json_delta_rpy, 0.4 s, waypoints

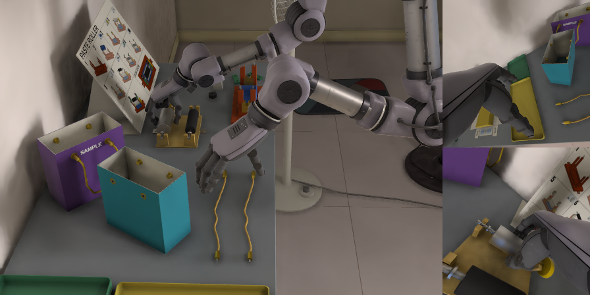R 470 -309 39, 0 -1 -100, 97 -26 0, 44, tips 15 17 125, 23 76 125, 5 77 125, -11 40 66, -27 38 60. L 400 320 287, 0 0 -100, -100 0 0, 96, tips 15 12 123, 26 -105 124, 5 -106 125, -16 -106 122, -40 -102 103. Base. Camera 591 1289 1041, -14 -81 -57, -98 20 -3

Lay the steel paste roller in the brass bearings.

{"right": {"grip": 0.26, "thumb": {"thumb_x": 0.4, "thumb_y": 8.0, "thumb_z": -1.9}, "index": {"index_x": -0.3, "index_y": -4.7, "index_z": -0.4}, "middle": {"middle_x": 0.0, "middle_y": -4.9, "middle_z": -0.9}, "ring": {"ring_x": -0.1, "ring_y": 0.0, "ring_z": 0.1}, "little": {"little_x": -0.1, "little_y": -0.1, "little_z": -0.3}}}
